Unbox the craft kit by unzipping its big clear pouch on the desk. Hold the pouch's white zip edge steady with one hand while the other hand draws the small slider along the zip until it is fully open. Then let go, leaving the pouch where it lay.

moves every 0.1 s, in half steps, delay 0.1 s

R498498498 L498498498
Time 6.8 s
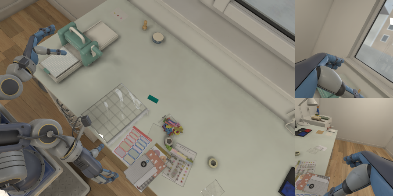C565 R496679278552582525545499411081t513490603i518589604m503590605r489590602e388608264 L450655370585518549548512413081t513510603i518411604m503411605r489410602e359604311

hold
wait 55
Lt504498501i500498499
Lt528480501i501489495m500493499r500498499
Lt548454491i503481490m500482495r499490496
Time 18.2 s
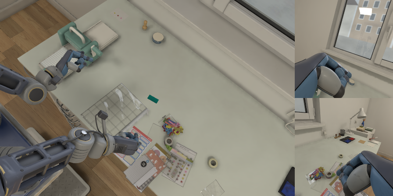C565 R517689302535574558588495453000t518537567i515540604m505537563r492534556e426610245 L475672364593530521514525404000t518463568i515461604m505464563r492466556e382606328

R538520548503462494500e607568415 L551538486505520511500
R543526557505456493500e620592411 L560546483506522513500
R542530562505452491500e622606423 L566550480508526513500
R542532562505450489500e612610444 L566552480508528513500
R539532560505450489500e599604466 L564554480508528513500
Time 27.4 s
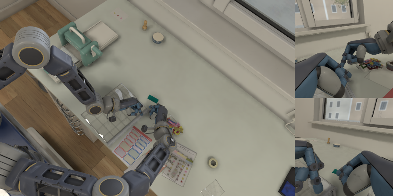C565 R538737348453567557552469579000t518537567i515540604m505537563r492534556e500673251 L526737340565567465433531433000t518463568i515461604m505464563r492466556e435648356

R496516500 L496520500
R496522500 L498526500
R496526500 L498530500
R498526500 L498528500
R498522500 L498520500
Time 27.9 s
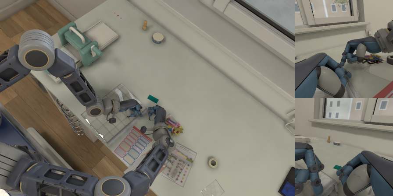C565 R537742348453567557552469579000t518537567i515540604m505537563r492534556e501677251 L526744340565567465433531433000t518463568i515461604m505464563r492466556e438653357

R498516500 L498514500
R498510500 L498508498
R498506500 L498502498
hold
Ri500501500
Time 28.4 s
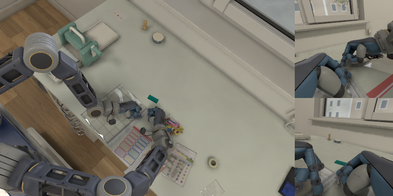C565 R537747348453567557552469579000t518537567i515540604m505537563r492534556e501680252 L526747341566567465433531433000t518463568i515461604m505464563r492466556e439656358

Li499498501
hold
R498500498
Ri500501500
R498502498 L498502500
hold
R496502498
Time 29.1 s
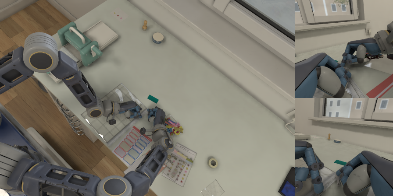C565 R537747348453567557552469579000t518537567i515539604m505537563r492534556e502680252 L526747341566567465433531433000t518463568i515460604m505464563r492466556e439656358

R493504495
R491504491
R486502488500500500500i499502501
R484502486
R484504484
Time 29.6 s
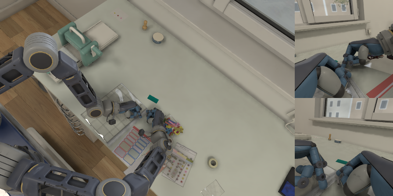C565 R535747347453567558552469579000t518537567i515539604m505537563r492534556e501680250 L526747341566567465433531433000t518463568i515460604m505464563r492466556e439656358

R486504488i499503501
R487504491
Ri499501500
Ri500499499
R496504498
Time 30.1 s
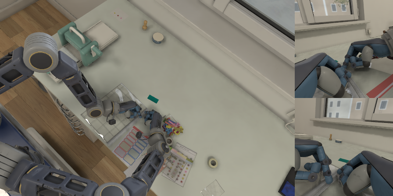C565 R533747344453567558552468579000t518537567i514544606m505537563r492534556e500679247 L526747341566567465433531433000t518463568i515460604m505464563r492466556e439656358

Ri500499500
Ri500497499 L498500500
L496494502
Ri500497499 L495486507
R496502498i500496499 L498480520
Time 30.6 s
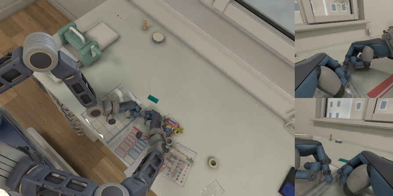C565 R533747344453567558552468579000t518537567i514544605m505537563r492534556e500679247 L525747341565567465433531433000t518463568i514459605m505464563r492466556e439656358

Ri500495499 L504480532
L519488538i500501500
Ri500495498 L532496530
R498504500i500496498 L534506518
Ri500497499 L530512502
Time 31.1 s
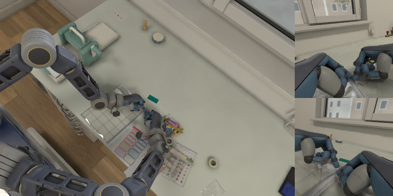C565 R533747344453567558552469579000t518537567i515539604m505537563r492534556e500679247 L530744349565567465433531433000t518463568i514460605m505464563r492466556e437656361

Ri500498499 L518512496
Ri500501500 L506512497
Ri499500500 L500506498
L498502498
R498502498 Li500499500
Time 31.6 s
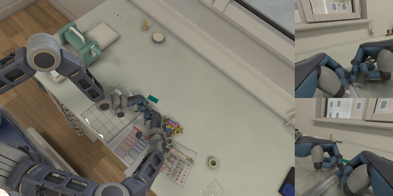C565 R533747344453567558552469579000t518537567i515538604m505537563r492534556e500679247 L534747349566567465433531433000t518463568i515460604m505464563r492466556e439660361

hold
Ri500501500
R498504498
L498500498i500499500
R496502496
R491502493i499502501
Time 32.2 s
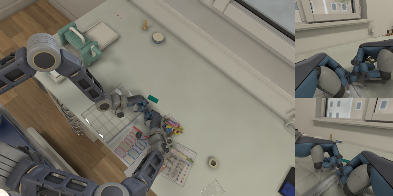C565 R533747344453567558552469579000t518537568i515538604m505537563r492534556e500679247 L534747349566567465433531433000t518463568i515462604m505464563r492466556e439660361

R486502488i499503501 L498502500
R482502484i499501500
R477504479i499502500 Li499496501
R471502473 L498500498t500499500
R466502468i499501500
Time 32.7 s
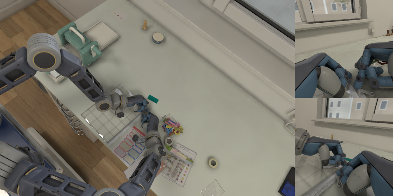C565 R529747340453567558552469579000t518537567i515539604m505537563r492534556e498678243 L534747349566567465433531433000t518464568i515462604m505464563r492466556e439660361

R461502462i499502500 Li499497501
R457502459 L498502500
R455502457 Li499496501
R455502457
R455502457 L498500500i499495501
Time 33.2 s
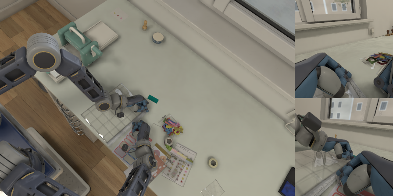C565 R520747331453567558552469579000t518537567i515539604m505537563r492534556e493675233 L534747349566567465433531433000t518463568i515461604m505464563r492466556e439660361

R455502457
R452502455
R452502455 L500502500
R455504457i499503501
R457504459
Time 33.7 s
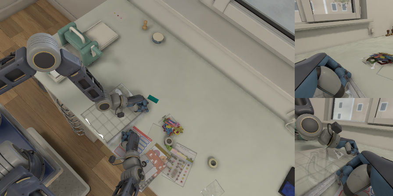C565 R507747319453567558552468579000t518537567i515539604m505537563r492534556e484672222 L534747349566567465433531433000t518463568i515461604m505464563r492466556e439660361

R459502463i499504501 L498500498i499495501
R462502466
R468502472
R475502479i499503500 L498502500i499495501
R480504482i499502500
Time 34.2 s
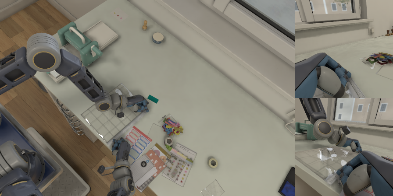C565 R499747310453567558552468579000t518537567i514541605m505537563r492534556e477669215 L534747348566567465433531433000t518463568i514460605m505464563r492466556e439660361

R484504488
R489502491
Ri499503500 Li499494501
L498500500i498494501
Ri499502500
Ri499502500 Li498494501
Ri499503500 Li498494501
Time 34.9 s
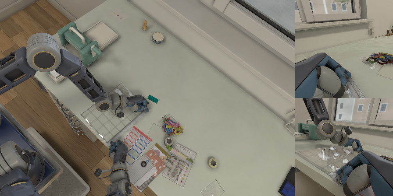C565 R496747307453567558552469579000t518537567i514541605m505537563r492534556e475668213 L534747349566567465433531433000t518463568i514459605m505464563r492466556e439660361

Ri499503500
Ri499503500
Ri499503500 Li499495500
Ri499503500 L500502500i499496500
R496502500i499503500 Li499496500
R498494502i499503500 L498502498i499496500
R498482502i499504500 L498500498i499496500
R502464500i499504500 L498492498i499496500
R507448493i500501500 L498480498i499497500
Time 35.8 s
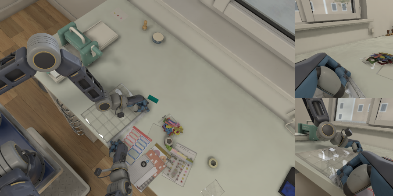C565 R496745308453567557552469579000t518537567i514541605m505537563r492534556e474666213 L534747349566567465433531433000t518463568i514457605m505464563r492466556e439660361

R514428482i500499500 L494462501i500499500
R521412475e465426512 L488448501i500502499
R530408466e461430515 L480428502
R536414462 L470412502i500501500
R532428464 L458408505
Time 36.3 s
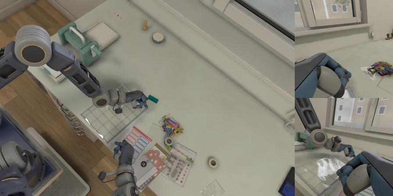C565 R502724301453567557552469579000t518537567i514540605m505537563r492534556e467649217 L531734349566567465433531433000t518463567i515461604m505464563r492466556e435651360

R527444471 L452412504
R518464480 L454428503
R511478487 L462444502
L472464503
L482478500
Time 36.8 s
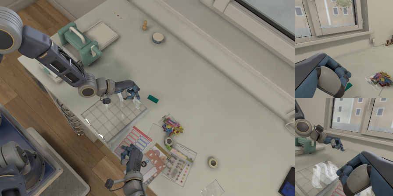C565 R508713295453567557552469579000t518537567i514541605m505537563r492534556e462641220 L520715350566567465433531433000t518463568i514460605m505464563r492466556e420632357

L490488499
hold
R498498498
hold
hold
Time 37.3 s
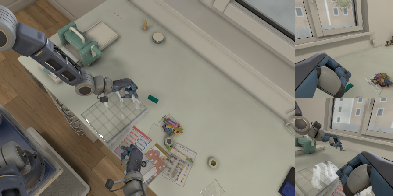C565 R508713295453567557552469579000t518537567i514541605m505537563r492534556e462641220 L518713350565567465433531433000t518463568i514460605m505464563r492466556e417629356

hold
hold
hold
hold
hold
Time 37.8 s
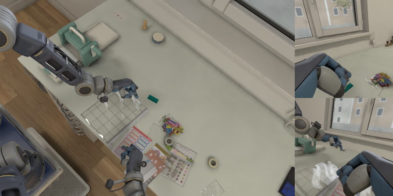C565 R508713295453567557552469579000t518537567i514541605m505537563r492534556e462641220 L518713350566567465433531433000t518463568i514460605m505464563r492466556e418629356

done
